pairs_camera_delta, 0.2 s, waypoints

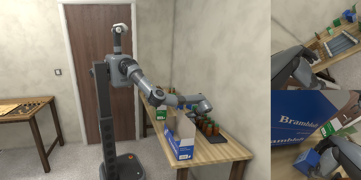R 404 271 1060, 11 91 40, -70 -22 68, 47, tips 17 14 124, 26 79 125, 6 78 125, -15 77 121. L -73 -172 1735, 3 95 32, -96 11 -25, 66, tips 17 -5 124, 27 -87 125, 6 -88 124, -16 -89 121. Base. Camera 1535, -3 -95 -32

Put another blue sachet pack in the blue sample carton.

R: position x=+0 y=+5 z=+2 rotation rx=+0.0 ry=+0.0 rz=-0.1 grip=-14 thumb thumb_x=+0 thumb_y=+4 thumb_z=+0 index index_x=-1 index_y=-6 index_z=-1 middle middle_x=+0 middle_y=-6 middle_z=+0 ring ring_x=+0 ring_y=-6 ring_z=+0 | L: position x=+0 y=+0 z=+0 grip=+1 thumb thumb_x=+0 thumb_y=+1 thumb_z=+0 index index_x=+0 index_y=+0 index_z=+0 middle middle_x=+0 middle_y=+0 middle_z=+0 ring ring_x=+0 ring_y=+0 ring_z=+1
